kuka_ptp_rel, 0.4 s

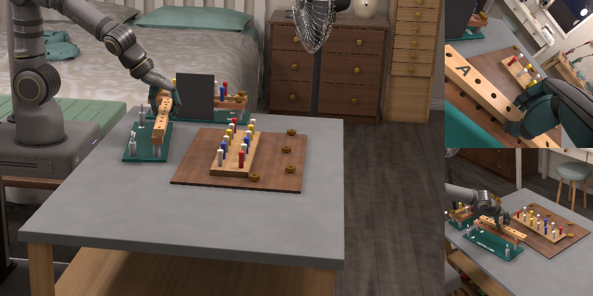R joints 3 -10 -17 126 24 31 -43, 431 -81 94, 1 0 -100, 100 9 1, 22, tips 12 21 105, 18 55 106, 3 56 106. Torso joints 366. Base. Camera 834 -1861 662, -13 93 -34, 99 15 2

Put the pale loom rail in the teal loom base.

PTP_REL {A1 2.16, A2 -11.89, A3 1.59, A4 8.09, A5 -4.50, A6 3.84, A7 1.80}
GRIP(7.2)
